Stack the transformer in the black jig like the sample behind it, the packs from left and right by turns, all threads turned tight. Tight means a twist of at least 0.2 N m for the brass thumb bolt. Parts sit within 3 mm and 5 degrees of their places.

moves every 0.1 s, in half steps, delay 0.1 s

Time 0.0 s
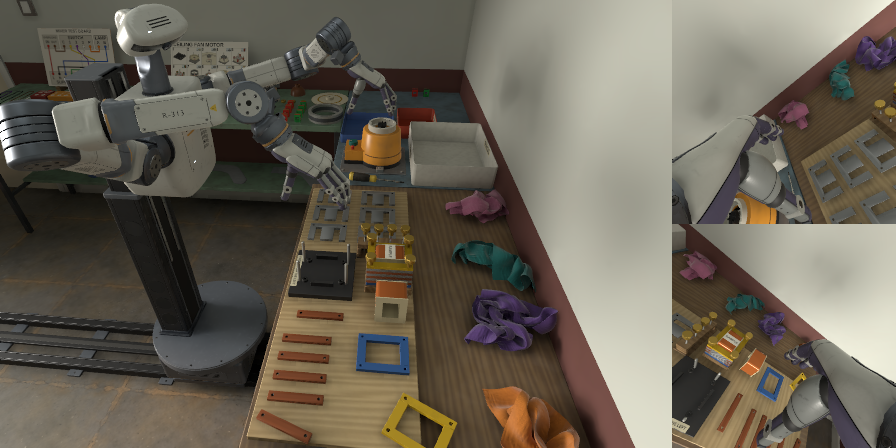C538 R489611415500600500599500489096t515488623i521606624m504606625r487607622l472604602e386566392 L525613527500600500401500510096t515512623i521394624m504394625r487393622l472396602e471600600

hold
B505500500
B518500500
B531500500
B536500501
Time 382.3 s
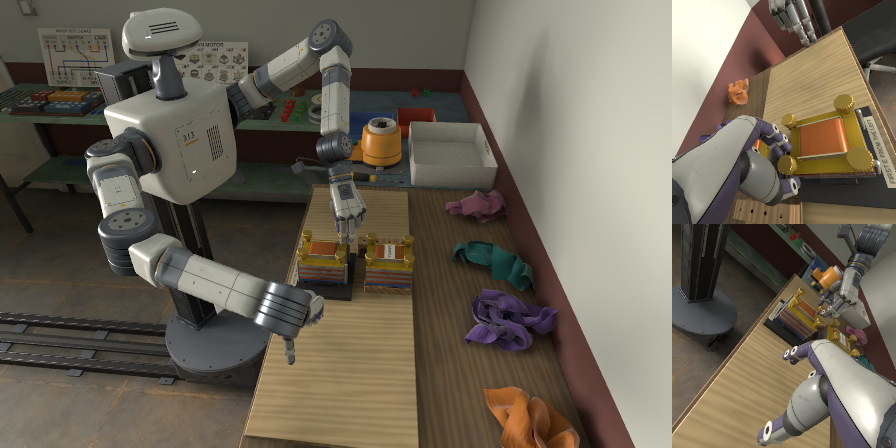C538 R479664374500600500511500599096t515490623i524603625m506605625r490540566l479539560e410614386 L503666454500600501465499594035t515478624i524428626m506429625r490460566l479461559e497572545

L503500499500438500500e521540497
L501500498500414500500e519544473
L501500498500394500500
L499500497500386500500
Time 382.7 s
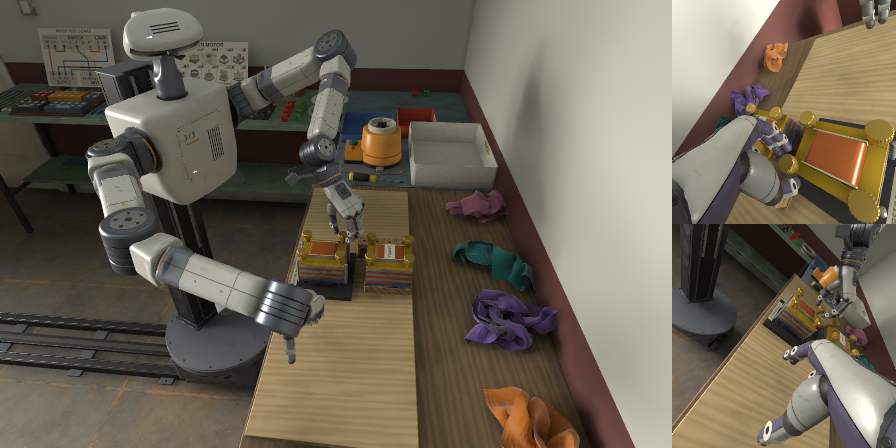C538 R480664374500600500511500599096t515490623i524603625m506605625r490540566l479539560e410614386 L504666454499600500417499556035t515478624i524428626m506429625r490460566l479461559e500579540

L499500497501384498500e492538413
L498500499503384499500e494556416
L499504502502384501500
L500502500502384501500
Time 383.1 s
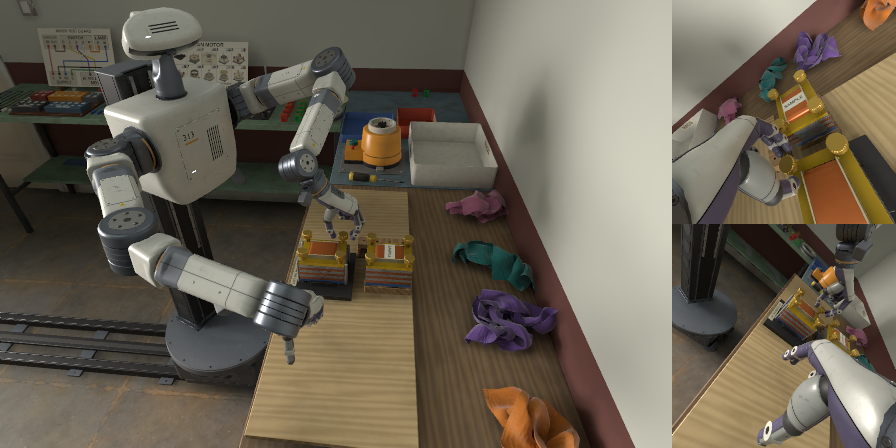C538 R480664374500600500511500599096t515490623i524603625m506605625r490540566l479539560e410614386 L504666454500600500401500487035t515478624i524428626m506429625r490460566l479461559e499585527

L498502499502386501500e470532425
L496502498502386501500
L498500499502404501500t500496500i500506500m500505500
L500500500502444501500
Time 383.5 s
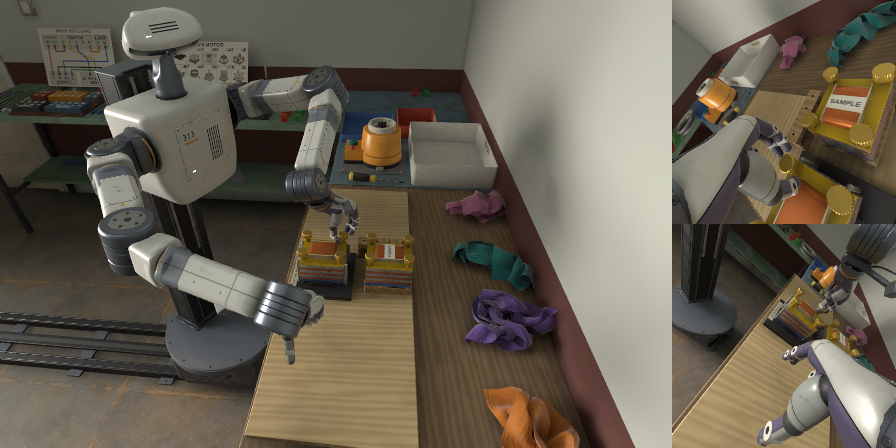C538 R480664374500600500511500599096t515490623i524603625m506605625r490540566l479539560e410614386 L503666453500600500447500415033t515477624i524429626m506430625r490460566l479461559e493594510

L502500501500478500500t500496500i500506500m500505500
L499500502t500496500i500506500m500505500
Li500506500m500505500
Lt500496500i500504500m500505500
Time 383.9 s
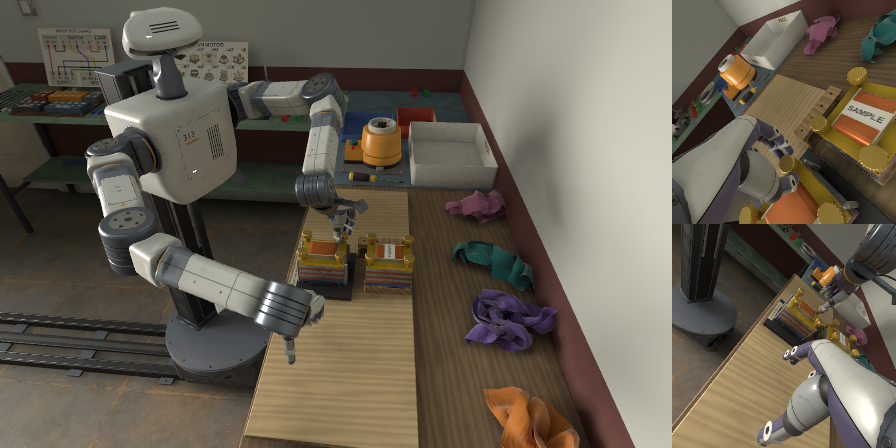C538 R480664374500600500511500599096t515490623i524603625m506605625r490540566l479539560e410614386 L504666454500600500455500411023t515473624i524436626m506435625r490460566l479461559e492596509

Lt499500500m500501500
L501502498500520500500t501489497i499507497m500505497r500500499l500500499
L501502498499564502500t502478492i498513495m500510495r500500497l500500497
L500500500499598502500t502477492i498513495l501500497
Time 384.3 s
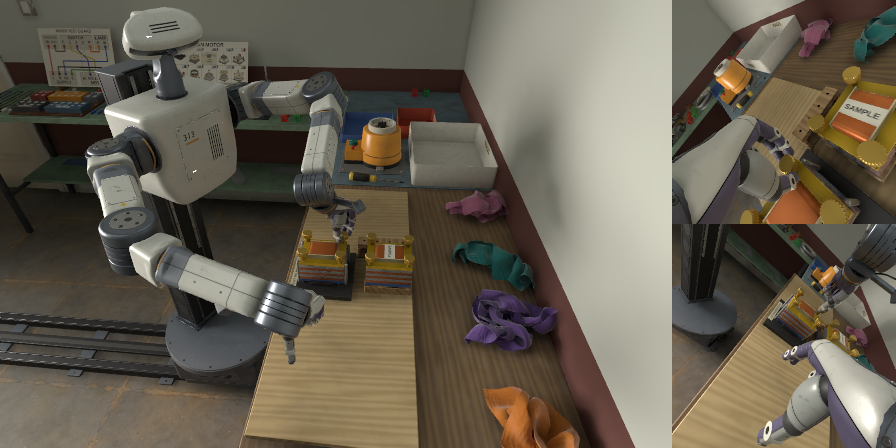C538 R480664374500600500511500599096t515490623i524603625m506605625r490540566l479539560e410614386 L504666454499600500439500420018t516471624i524438625m506438625r490460565l479461558e494594511

L500498500498614499500t502476491i498514495m499511495r500500497
L500500500498616499500t502473490i497516495m499513495r500500497l501499498
L500500500500616500500t503472489i497516494m499513494l500500498e529474581
L500500500500616500500r500500497l500500498
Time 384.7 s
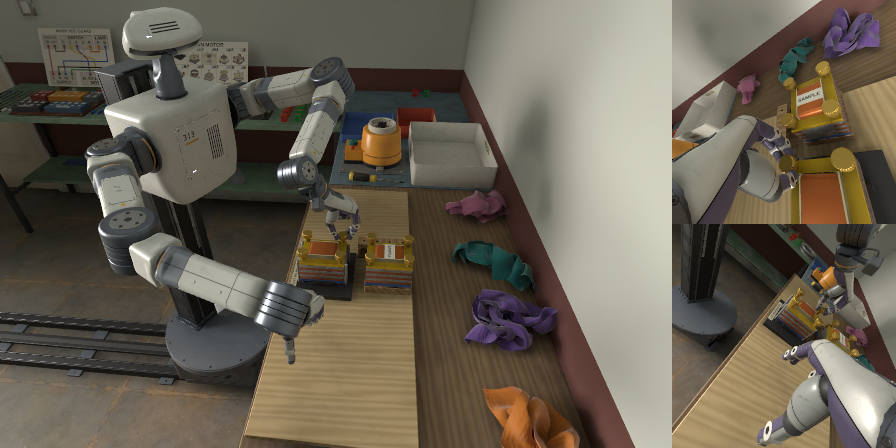C538 R480664374500600500511500599096t515490623i524603625m506605625r490540566l479539560e410614386 L504666454500600500401500490017t516470624i524438626m506438625r490460561l479460555e500588526

L498500499500616500500r500500497l500500498e530492597
L498500499499614502500t502474490i498515495m500512495l500499498
L498500499499614502500t502477492i498513496m500510496r500499497l500499498e524512597
L498500499497606501500t502476491i497514495l500499498e515510582
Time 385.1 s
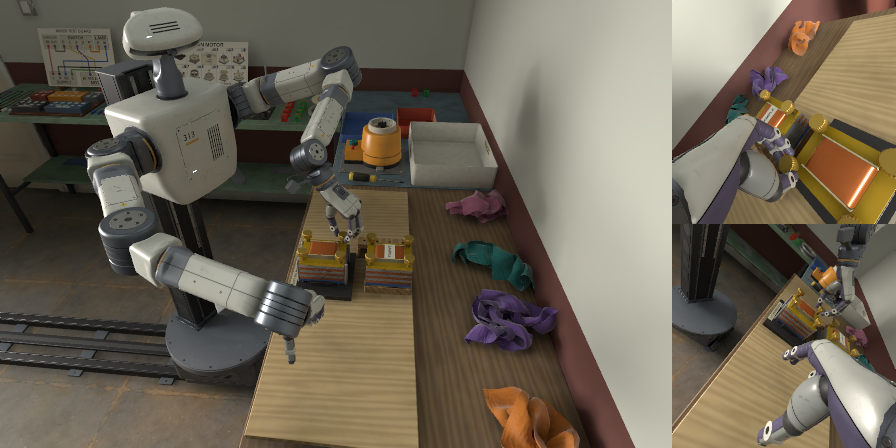C538 R480664374500600500511500599096t515490623i524603625m506605625r490540566l479539560e410614386 L504666454500600501425499566017t516470624i525438626m506438625r491460558l479460553e505589546

L498500499497590501500t502479493i497512496m500510496r499499498e506500555
L498500499499578502500t502476491i497514495m499511495r499499499l500499499
L498500499500570500500t502473490i498516494m499512494
L498500499500568500500t503472489i498517494m499513494r500498499
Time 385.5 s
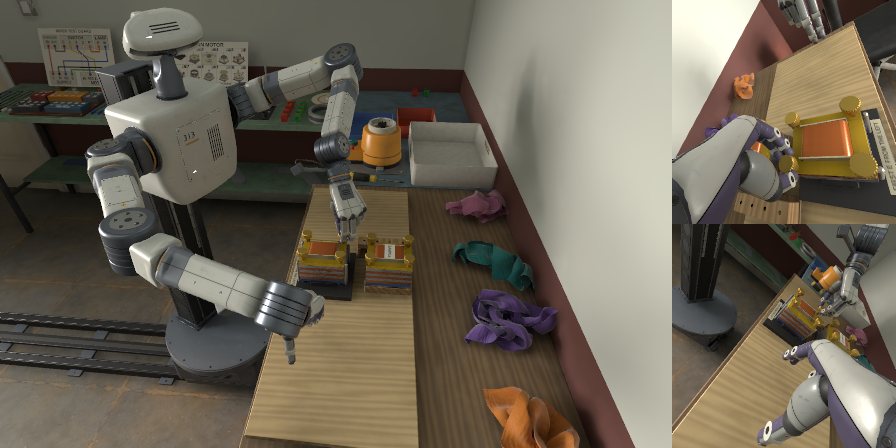C538 R480664374500600500511500599096t515490623i524603625m506605625r490540566l479539560e410614386 L504666454500600500468500595018t516470624i523438626m506438625r490459556l478459551e506589553

L498500499499568502500t502480493i498512495m500509496l500499499e518564519
L498500499499566502500t502481494i498512496e520590518
L500500500500572500500t502479493
L500500500500578500500t502480493i498511496
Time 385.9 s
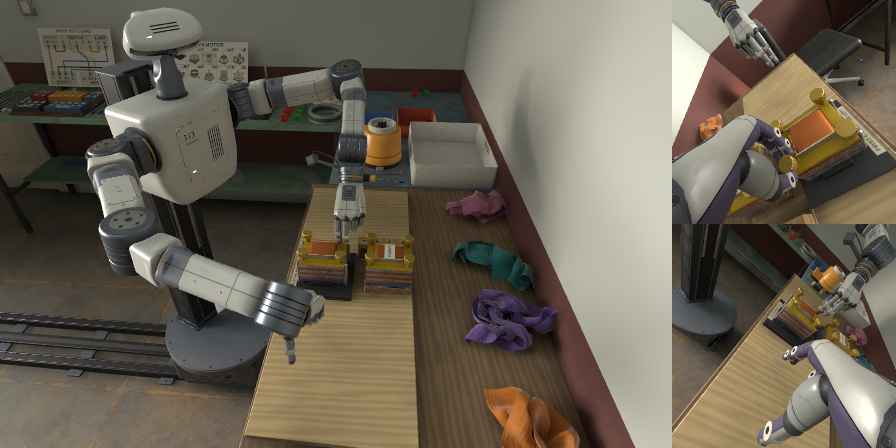C538 R480664374500600500511500599096t515490623i524603625m506605625r490540566l479539560e410614386 L504666454499600500522500598018t516471624i524438625m505438625r490457556l478458550e510605557

L498500499498586499500
L498500499498598499500
L500500500500608500500t501479493i498512496
L500500500500614500500t502476491i498514495m500510495e482520395
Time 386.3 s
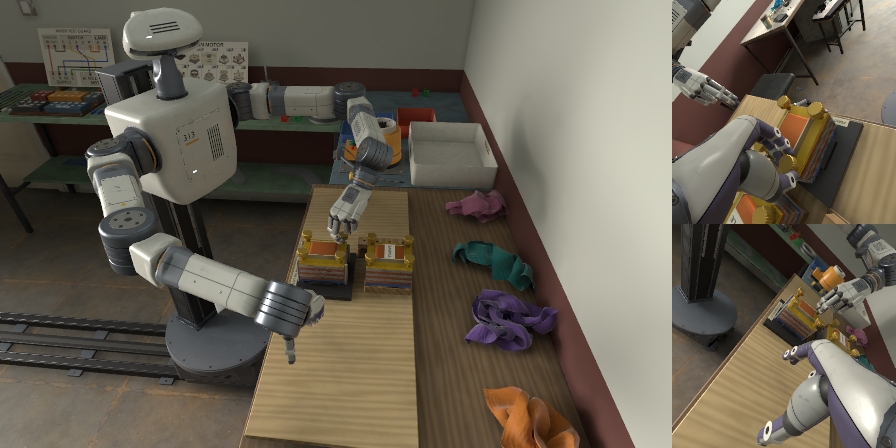C538 R480664374500600500511500599096t515490623i524603625m506605625r490540566l479539560e410614386 L504666454500600500572500570018t516471624i524438625m505438625r490457556l478458550e510614550

L500500500500616500500t502473490i498516495m500512495
L500500500498616499500t502472489i497516494e464494382
L500500500501614498500
L500500500501612498500
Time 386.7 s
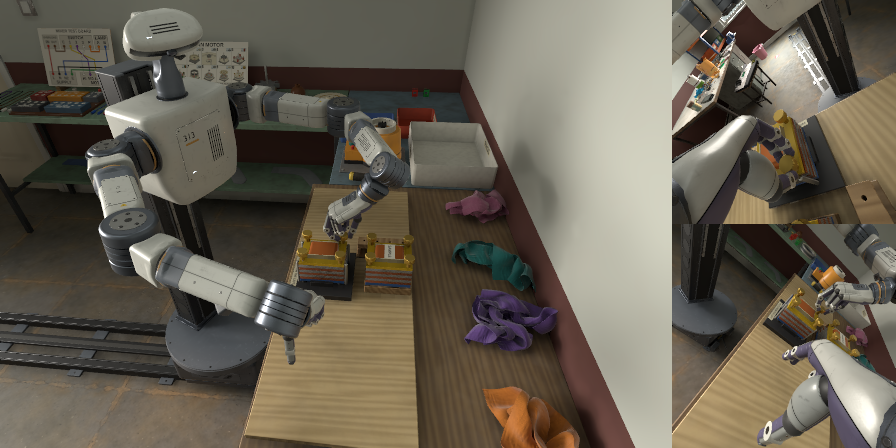C538 R480664374500600500511500599096t515490623i524603625m506605625r490540566l479539560e410614386 L504666454498600499600502496017t516471624i524439626m505439625r490457556l478458550e505617528

Re502500501 L498500499501606498500t502473490e451474414
L500500500501548498500t501486496i499507498m500505498e476468461
L500500500502464496500t499500500i500499500m500499500
L502500501502406496500t499502500i500498500m500497500e540494576
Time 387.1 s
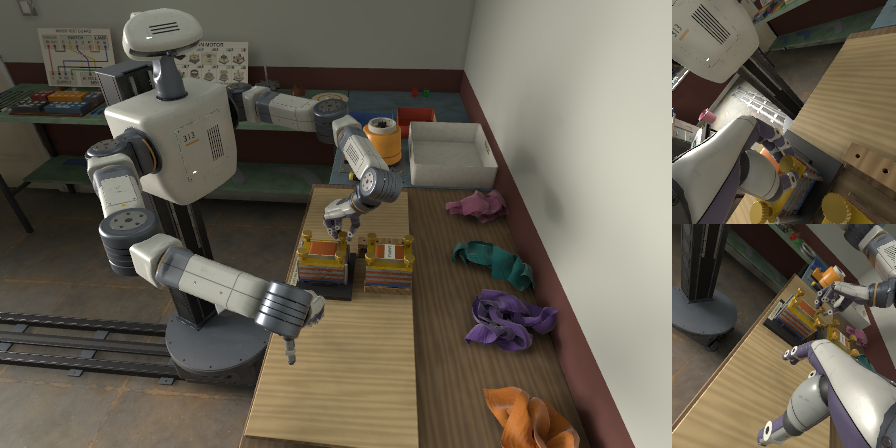C538 R480664374500600500511500599096t515490623i524603625m506605625r490540566l479539560e410614386 L504666453498600500586502449018t516471624i524438626m505439625r490457556l478458550e497613512

L502500501501388498500t499504500i500496500m500495500
L502500501501384498500t500506500i500491500m500491500r500502502l500502502e546490616
L500500500500384500500t500507500i500491500r500501504l500501503
L501498503500382500500t500503500i500494499m501495500r500503505l501502506e530480617
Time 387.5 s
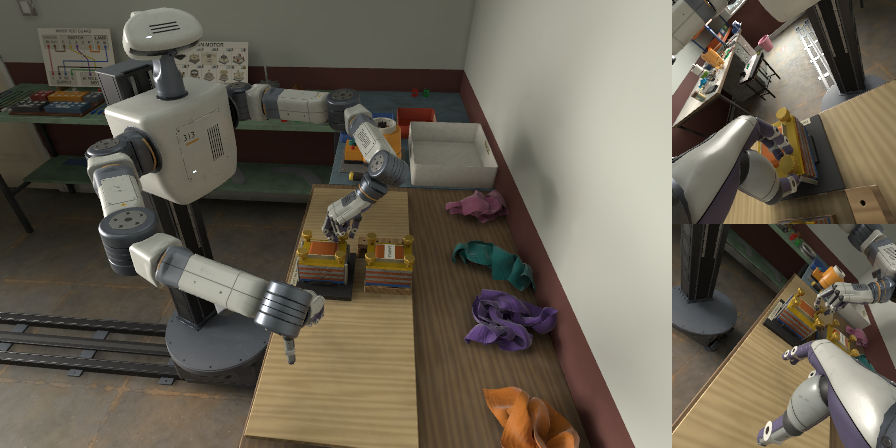C538 R480664374500600500511500599096t515490623i524603625m506605625r490540566l479539560e410614386 L503666453500600500597500524030t515476624i524432626m505432625r490458557l478459551e506612529

L501500503500384500500i500499499r500501506l501501503
L502500501498390499500i500501500l501502504e508452589
L500500500498402499500t500499500r500500504l501501503
L502500501498412499500
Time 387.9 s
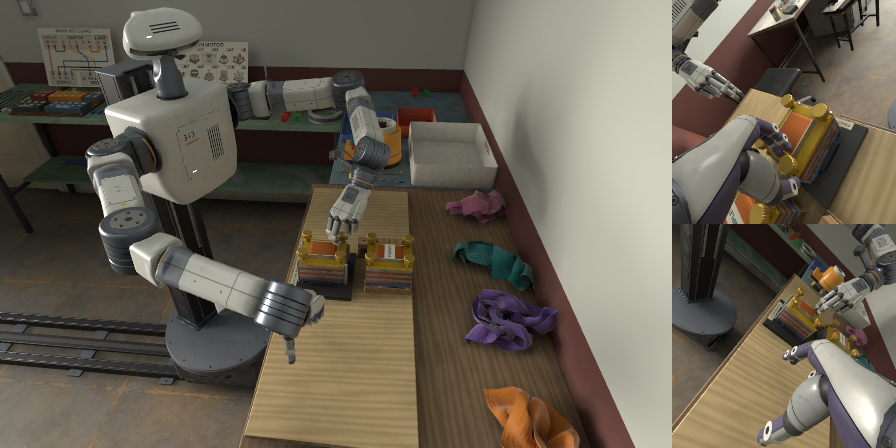C538 R480664374500600500511500599096t515490623i524603625m506605625r490540566l479539560e410614386 L504666453499600500551500586035t515478624i524428625m506429625r490460563l479461556e510606550

L500500500500424500500r500500502l500500502e481410513
L500500500500436500500r500500502
L500500500501442498500l500500501e459392468
L500500500500444500500
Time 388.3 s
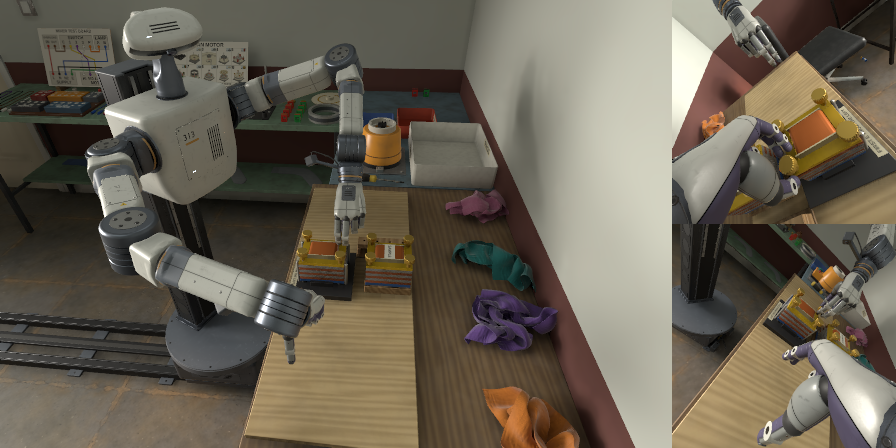C538 R480664374500600500511500599096t515490623i524603625m506605625r490540566l479539560e410614386 L504666453499600500502500600034t515478624i524429625m506429625r490460566l479461559e506589554

L500498500500446500500e451412453
L499498502500448500500e471452467
L499500502502448501500e493492486
L503500499500448500500e511520496
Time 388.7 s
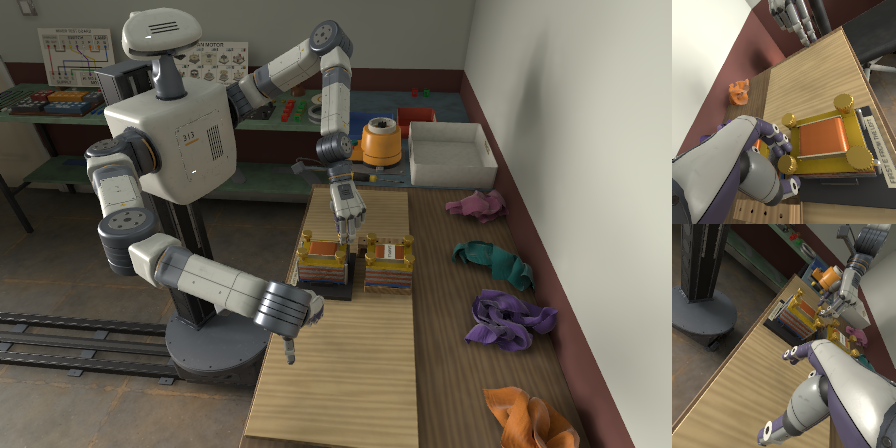C538 R479664374500600500511500599096t515490623i524603625m506605625r490540566l479539560e410614386 L503666454500600500465500594034t515478624i524429625m506429625r490460566l479461559e498573546

L501502498500438500500e522542495
L501500498500414500500e519544473
L500500500500394500500
L499498497500384500500
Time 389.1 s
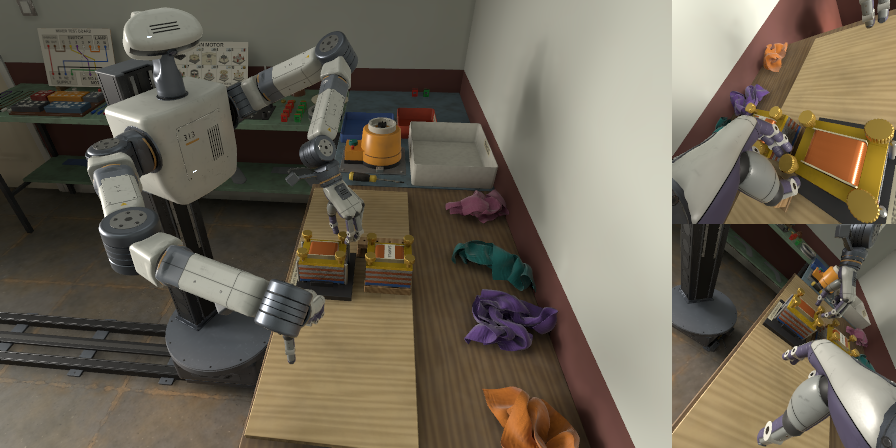C538 R480664374500600500511500599096t515490623i524603625m506605625r490540566l479539560e410614386 L504666454499600500423499564034t515478624i524429625m506429625r490460566l479461559e501579544

L500498496501384498500e490538412
L498502499503384499500e493556415
L499504502502384501500
L500502500502384501500
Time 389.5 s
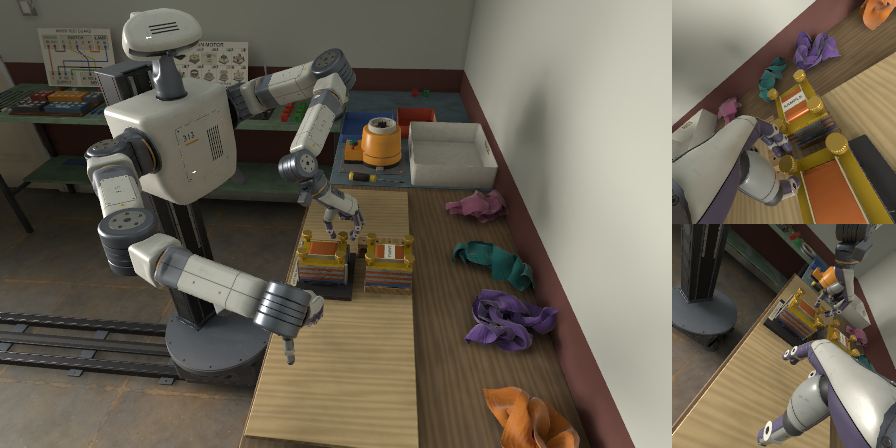C538 R480664374500600500511500599096t515490623i524603625m506605625r490540566l479539560e410614386 L504666454500600500403500477034t515478624i524429625m506429625r490460566l479461559e498588523

L498502499502386501500e467524423
L496502498502386501500
L498500499502404501500t500496500i500505500m500504500
L499502502502444501500e497538479
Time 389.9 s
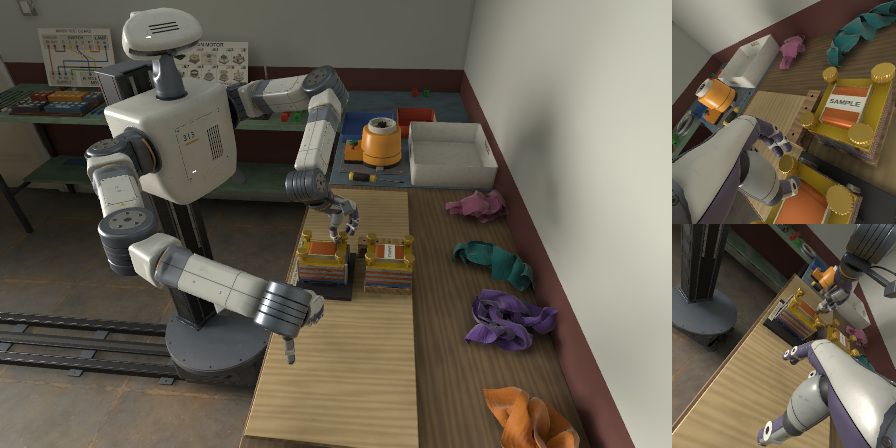C538 R479664374500600500511500599096t515490623i524603625m506605625r490540566l479539560e410614386 L503666453500600500447500415033t515477624i524430626m506429625r490460566l479461559e493595510

L502500501500478500500i500506500
Lt500496501i500506500m500504501
Li500506500m500504501
Lt500496500i500506500m500505500
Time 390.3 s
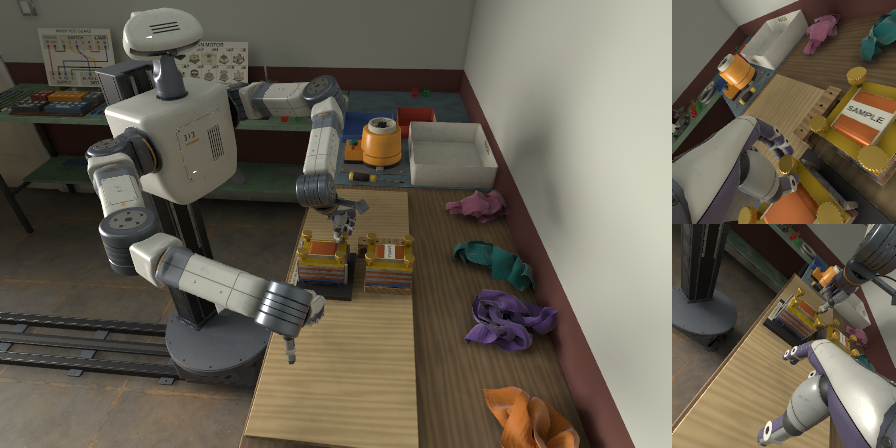C538 R480664374500600500511500599096t515490623i524603625m506605625r490540566l479539560e410614386 L504666454500600500456500410024t515473625i524436626m506434625r490460566l479461559e493597509

Lt500499500i500501500m500506500
L500500500500520500500t500494499i499504499m500503499
L500500500499564502500t501482495i498510497m499507497r500500498l500499499
L500500500499600502500t502471490i497515495m499512494r500500497l501500497
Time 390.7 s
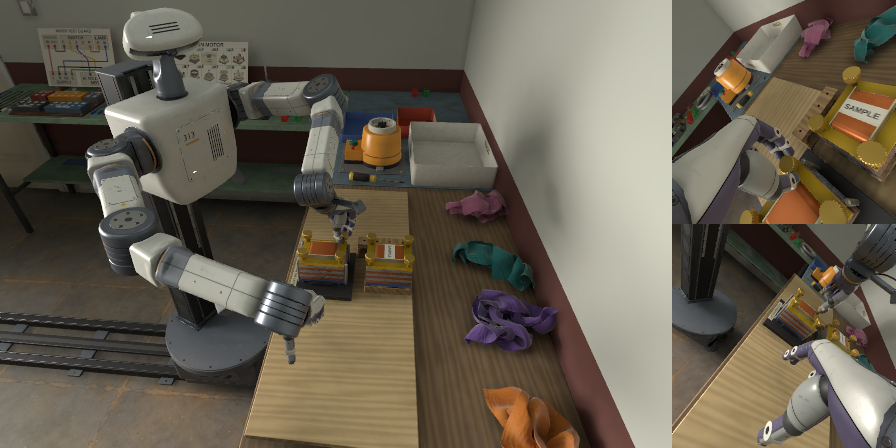C538 R480664374500600500511500599096t515490623i524603625m506605625r490540566l479539560e410614386 L504666454499600500439500421019t516471625i524437626m506437626r490460566l479461559e494595512

L500500500498614499500t502475491i498514495m499511495
L500500500498614499500t502473490i497515495m500512495r500500497l501500497e527466572
L500500500500614500500t502471488i497517494m500513494r500500497
L500500500500614500500t502469487i497517493l500500498e531482591
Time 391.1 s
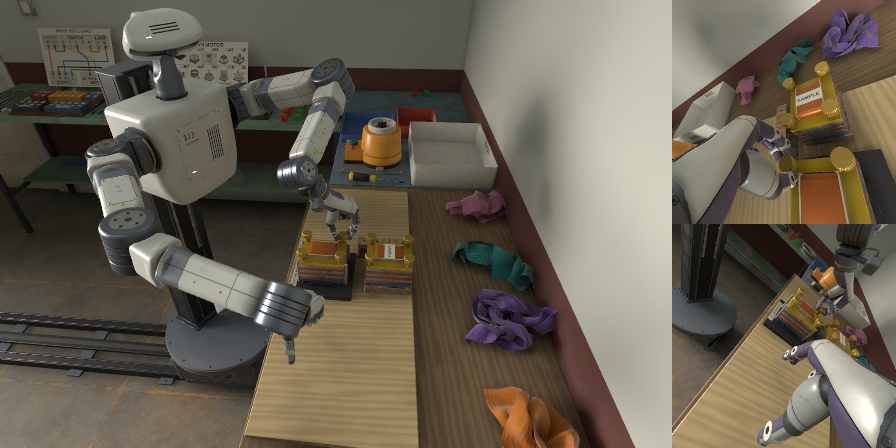C538 R480664374500600500511500599096t515490623i524603625m506605625r490540566l479539560e410614386 L504666453500600500401500490017t516470625i524438626m506438625r490460562l479461556e500589526

L500500500499616502500t502472489i498516494r500500497l500500498
L500500500499614502500t502471488l500500498e527502600
L500500500499614502500t502472489r500500497l500499498
L500500500498606499500t502471488r500499497l500499498e515510582
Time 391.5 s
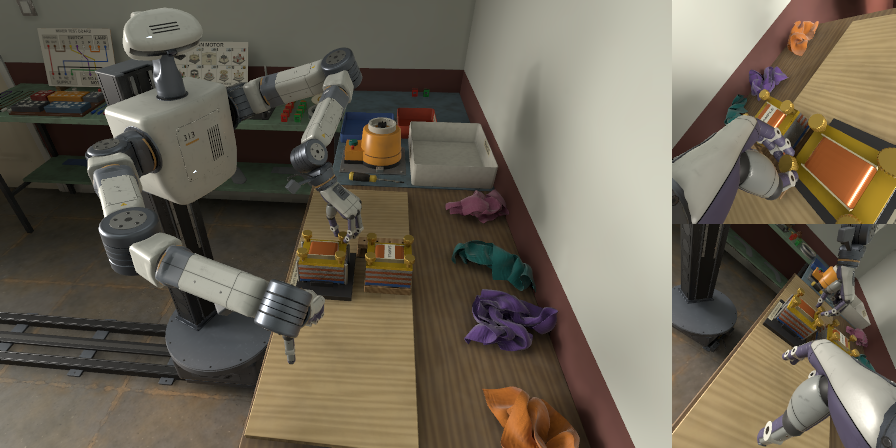C538 R480664374500600500511500599096t515490623i524603625m506605625r490540566l479539560e410614386 L504666454499600501419499558017t516470624i525438626m506437625r491460560l479461554e504589541

L498500499497590501500t503470487i496517493e506498555
L498500499499578502500l500499499
L498500499499572502500t502471488r499499499l500499499
L500500500498570499500t501479493i498513496m500509496
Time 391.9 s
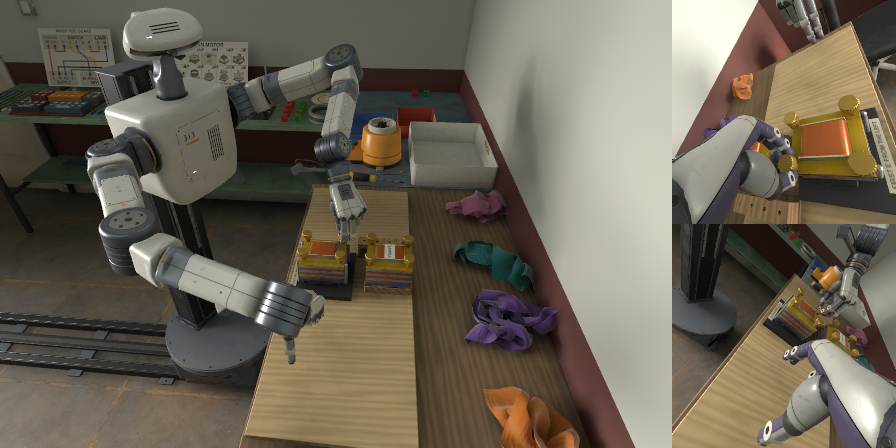C538 R480664374500600500511500599096t515490623i524603625m506605625r490540566l479539560e410614386 L504666454500600501469499595017t515470624i523438626m506437625r491459557l479459552e506590554

L501498498498568499500r499499499l500499499e519572517
L499498497500568500500r500498499e520596509
L500500500500576500500t502476491i498513495m500510496
L500500500500582500500t502473489i498514494m499511495
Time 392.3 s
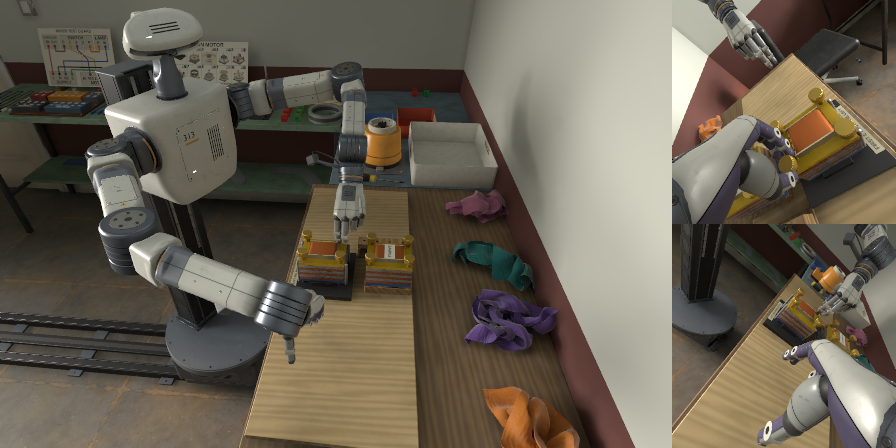C538 R480664374500600500511500599096t515490623i524603625m506605625r490540566l479539560e410614386 L504666454500600500525500597018t515470624i524438626m506437625r490457556l478458551e510607557

L500500500500588500500t501478492i498512495m500509496
L500500500500600500500
Re500502500 L500500500498610499500t502475491i497514495m500510495e490530407
L498500499498616499500t501478493i498513496m499509496
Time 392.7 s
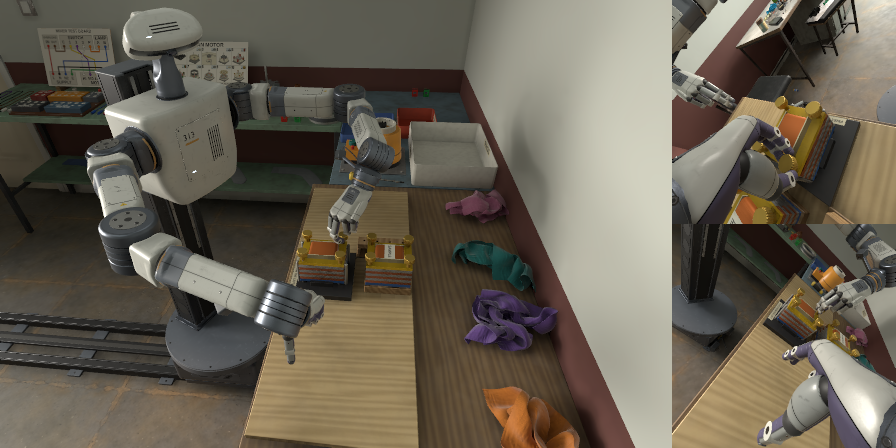C538 R480664374500600500511500599096t515490623i524603625m506605625r490540566l479539560e410614386 L504666454500600500581500559018t515470624i524438625m506437625r490457556l478458551e509617544

L498498499500616500500t502475491i498514495m499511495e470502383
L498500499500616500500t502472489i498516494m500512495
L498500499500614500500t503469488i497517494m500513495
L498498499501610498500e451488401
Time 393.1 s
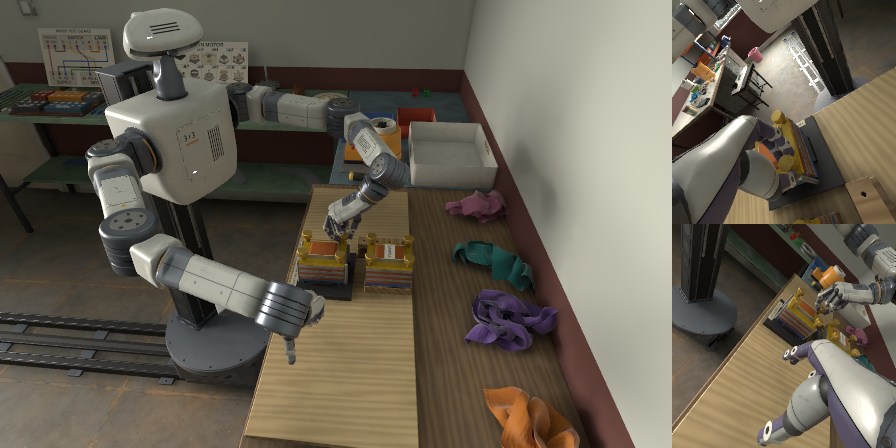C538 R480664374500600500511500599096t515490623i524603625m506605625r490540566l479539560e410614386 L504667454499600499600501491017t515470624i525439625m506438625r490457556l478458551e505617527

Re500498500 L498498499501598498500t502473490i497514495m499511495e453464419
L498500499502532496500t500488497i499506498m500504498e482462472
L500500500502452496500t499500500i500499500m500499500
L501500503501400498500t499503500i500497500m500496500
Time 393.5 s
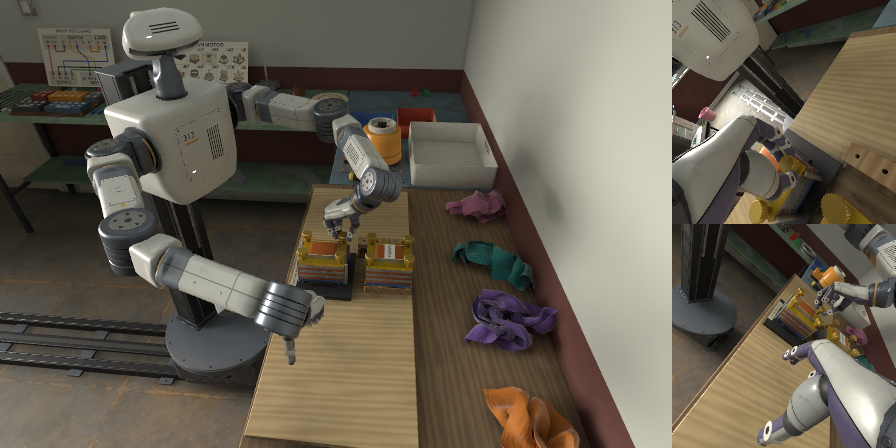C538 R480664374500600500511500599096t515490623i524603625m506605625r490540566l479539560e410614386 L504666453499600500587501451018t516471625i525438626m506438625r490457556l478458551e497613512

L501500503500384500500t500504500i500495500m500495500e551498605
L500500500502384501500t501507500i500491500m500491500r500502504l500501503
L500500500503384499500t500505499i499492499m500494500
L500500500501382498500t500503500i499495500r500502507l501502506e527476620
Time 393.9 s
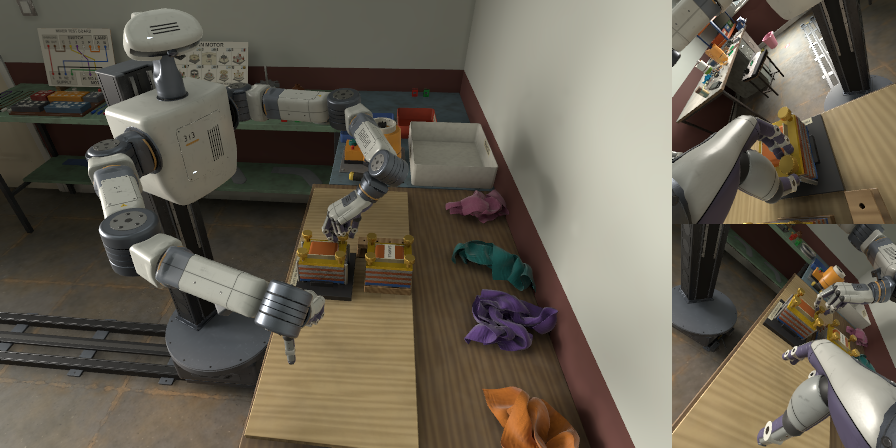C538 R480664374500600500511500599096t515490623i524603625m506605625r490540566l479539560e410614386 L503666453499600501596501528031t515477625i525431626m506430625r490458558l478459552e506612530

L501500503498384499500i499499500l500501504
L501500503498394499500l500500503e506450588
L501500503498402499500t500499500r500500502l500500502
L500498500498414499500r500500502e487416534
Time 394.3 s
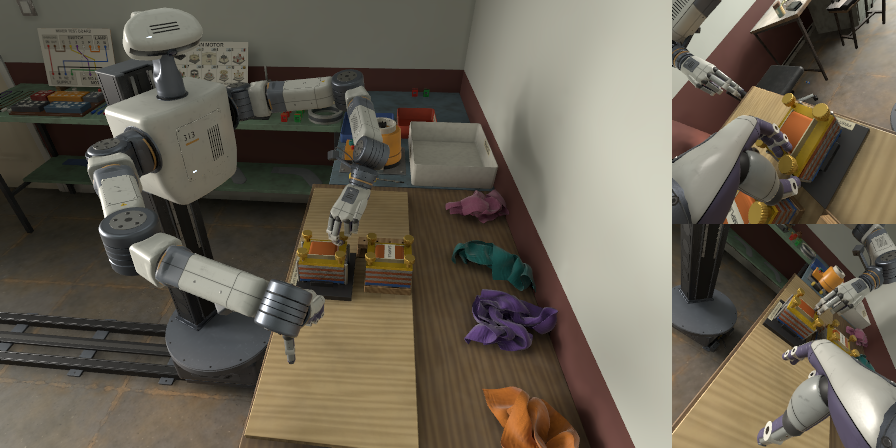C538 R480664374500600500511500599096t515490623i524603625m506605625r490540566l479539560e410614386 L504666454500600501541499591035t515478625i524429625m506429625r490459563l478460557e509603554

L498500499498426499500r500500502e478404510
L500500500500438500500r500500502l500500501
L500500500500444500500e461402465
L500500500500444500500
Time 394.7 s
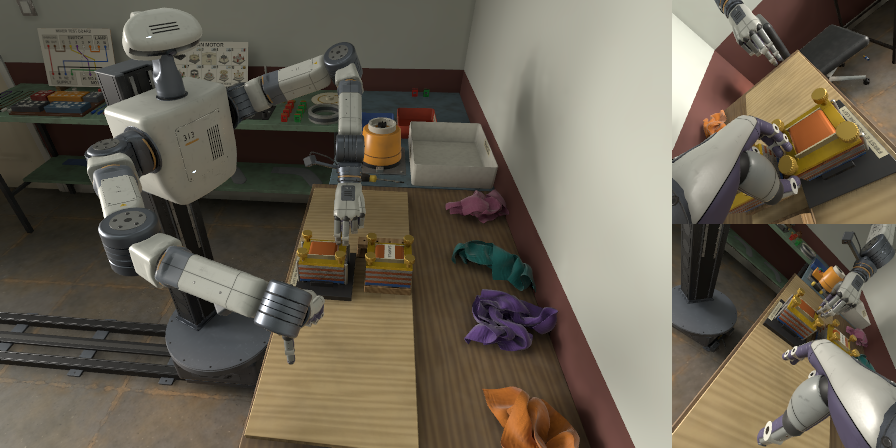C538 R480664374500600500511500599096t515490623i524603625m506605625r490540566l479539560e410614386 L504666454500600500500500600034t515478625i524429625m506429625r490459566l478460558e506589554

L500498500500446500500e455418455
L497500501502448501500l501501501e479466475
L500502500502448501500e501504489
L503502499500448500500e512524497
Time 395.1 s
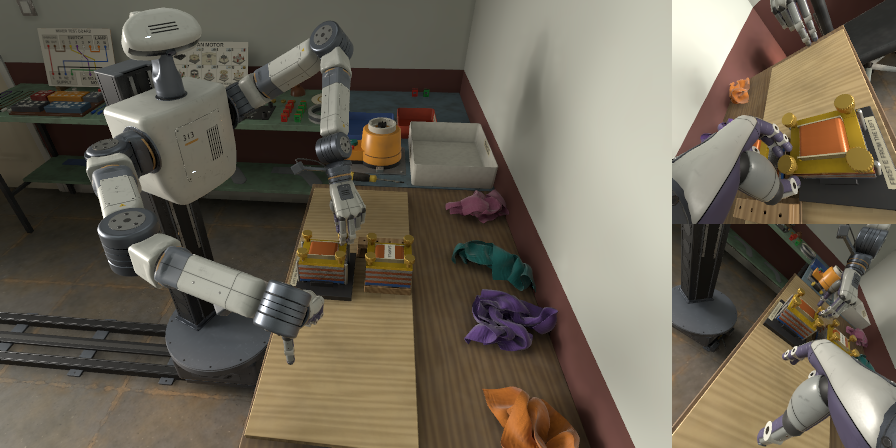C538 R479664374500600500511500599096t515490623i524603625m506605625r490540566l479539560e410614386 L503666454500600501463499593034t515478625i524429625m506429625r490459566l478461559e498573546

L503500499500432500500e515532487
L501498498500408500500
L499498497500392500500
L499500497501386498500e484514416
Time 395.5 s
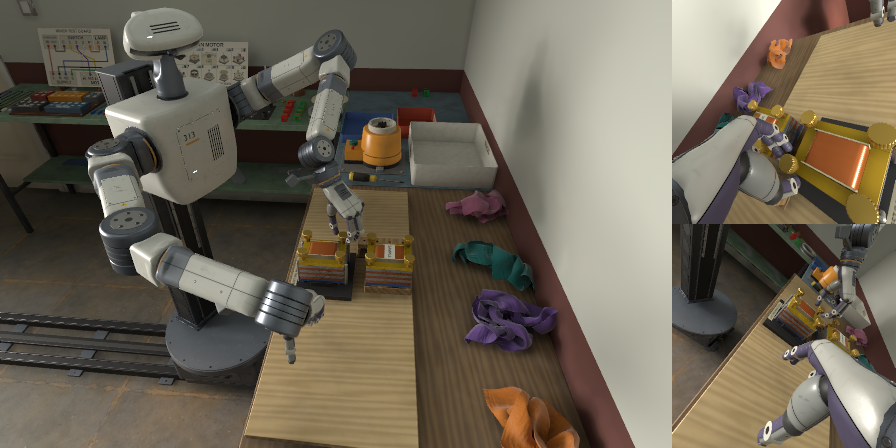C538 R480664374500600500511500599096t515490623i524603625m506605625r490540566l479539560e410614386 L504666454499600500421499561034t515478625i524429625m506429625r490459566l479461560e500578542

L498500499501384498500e502560419
L500502500502384501500e503574422
L501504503501384503500
L497502501502384501500e471532419
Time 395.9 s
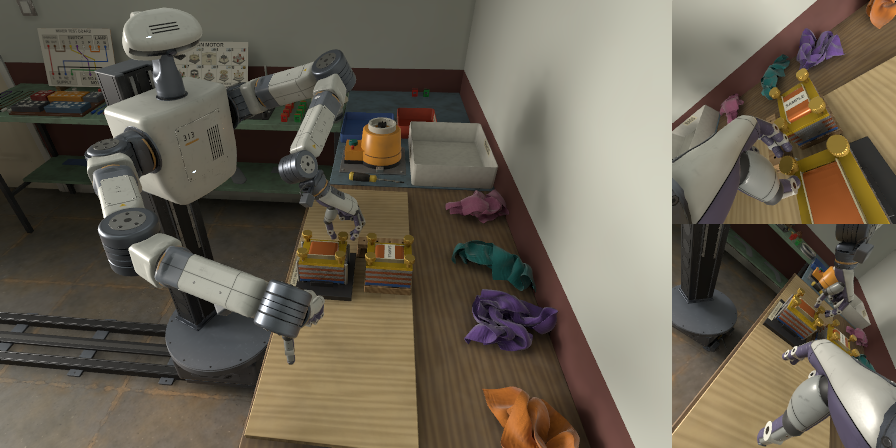C538 R480664374500600500511500599096t515490623i524603625m506605625r490540566l479539560e410614386 L504666454500600499404499474034t515478625i524429625m506429625r490459566l479461560e498589523

L496500500502384501500e467526423
L496500498502386501500t500498500i499502500m500501500
L498502499502412501500t500495500i499505500m500504500
L500502500502452501500t500495500i500505500
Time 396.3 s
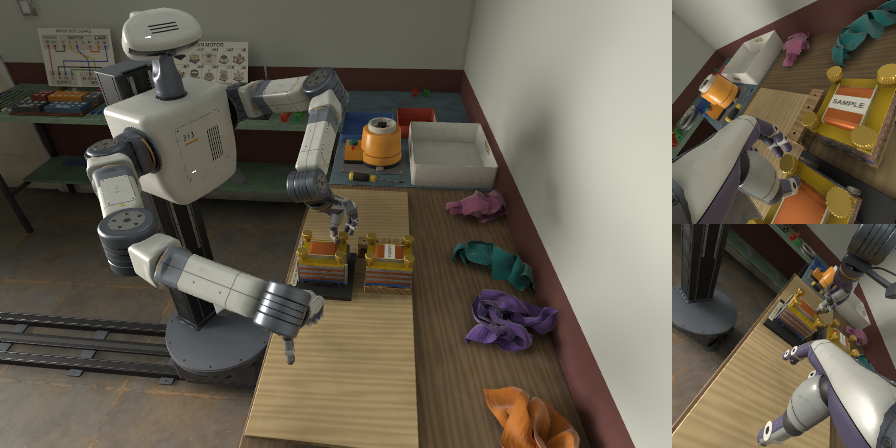C538 R480664374500600500511500599096t515490623i524603625m506605625r490540566l479539560e410614386 L503666453500600500448500414031t515476625i524431625m506430625r490459566l479461560e493595510

Lt500495500i500505500m500504500
L500500500500496500500t500495500i500505500m500504500
Lt500495500i500505500m500504500
Lt500501500i500501500m500504501
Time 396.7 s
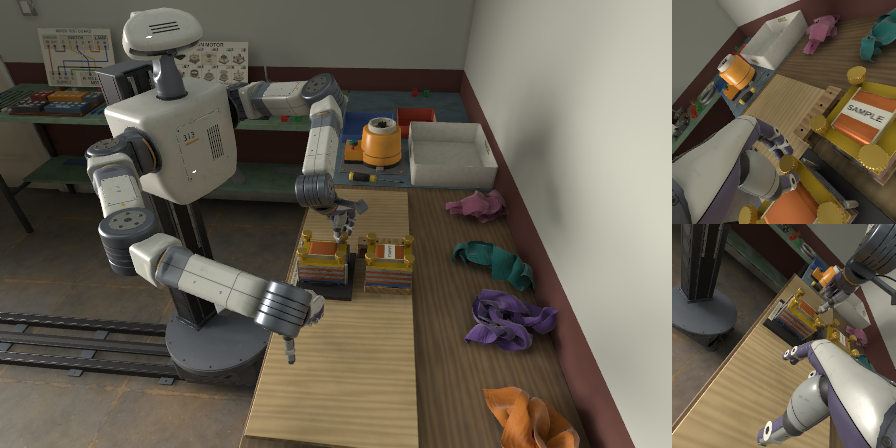C538 R480664374500600500511500599096t515490623i524603625m506605625r490540566l479539560e410614386 L504666453500600500456500410022t515472625i524435626m506435625r490459566l479461560e492596509

Lm500505500
L500500500500530500500t500491498i499506499m500503499
L500500500499574502500t501478494i499511497m500506497r500500497l500500498
L500500500497604501500t502475492i498513496m500509495l501500497
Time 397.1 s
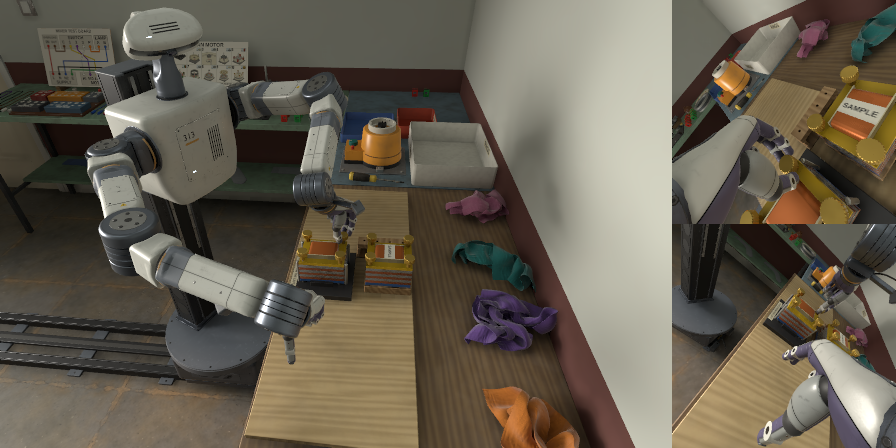C538 R480664374500600500511500599096t515490623i524603625m506605625r490540566l479539560e410614386 L504666454499600501444500417020t516471625i524436626m506437626r490459566l479461560e493596510

L500500500498614499500r500500497
L502500501498614499500t502475491i497514495m500511495r500500497l501499497e528466574
L500500500500616500500t503473489i498515494m499512494r500500497
L501500498500616500500t503470487i498516494m499513494l500500498e530482593
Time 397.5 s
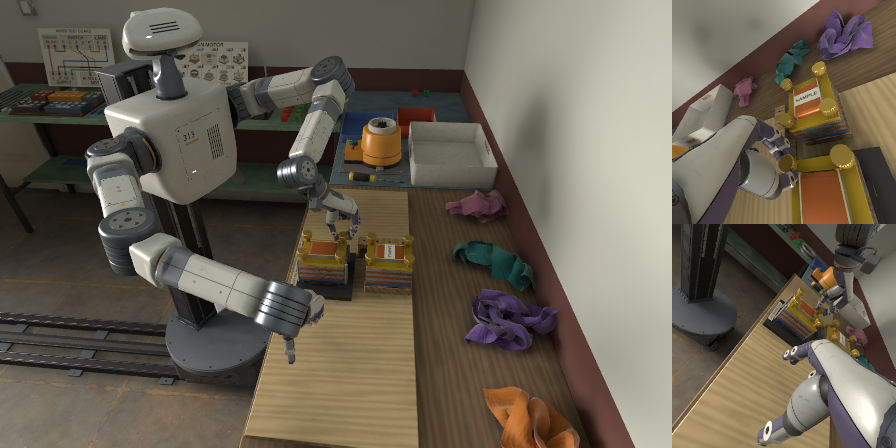C538 R480664374500600500511500599096t515490623i524603625m506605625r490540566l479539560e410614386 L504666454499600500401499484018t515470625i524437626m506437625r490460562l479460556e498589522

L501500498500616500500r500500497l500500498
L501500498499614502500t502478492i497512496m500509496l500500498e529508601
L501500498499616502500t503476491i497513495m500510496r500499497l500499498
L500500500497604501500t502478493i497512496m501509497r500499497l500499498e513508576
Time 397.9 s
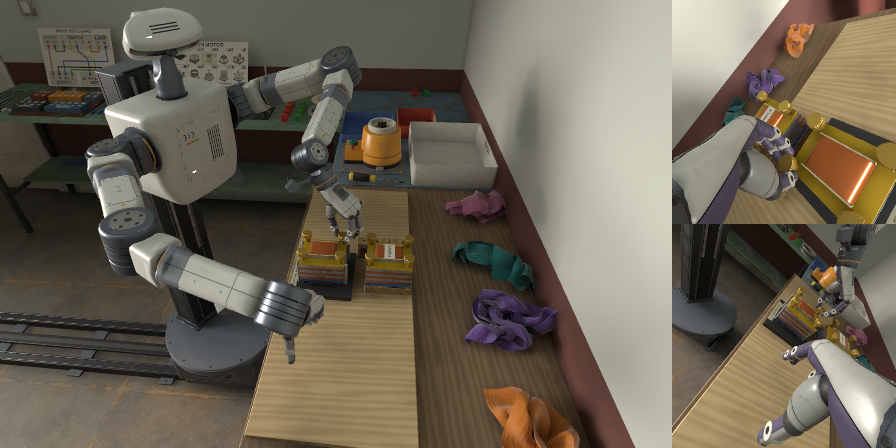C538 R480664374500600500511500599096t515490623i524603625m506605625r490540566l479539560e410614386 L504667454499600501421499561017t515470624i524437625m505437624r490460559l479460553e504588542

L500500500497588501500t503475491i498513495m500510496e504496550
L498500499500576500500t503473489i497515495m500511495r499499498l500499499
L498500499500570500500t503471488i497516494m500512494l500499499
L499500497497568501500t502479493i498512496m500509497r499499499
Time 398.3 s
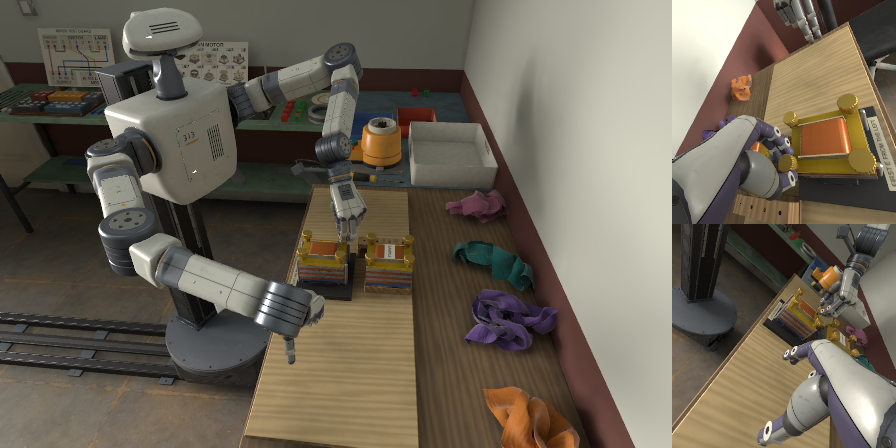C538 R480664374500600500511500599096t515490623i524603625m506605625r490540566l479539560e410614386 L504667454500600501471499596017t515469624i524437625m505437625r490458556l478459551e506589553

L499498497497566501500r500498499e519574520
L499498497498568499500t502477492i498513496e521598512
L498500499500574500500t503474490i498514495m500510495r500499500
L498500499500580500500t503470488i497515494m500511494
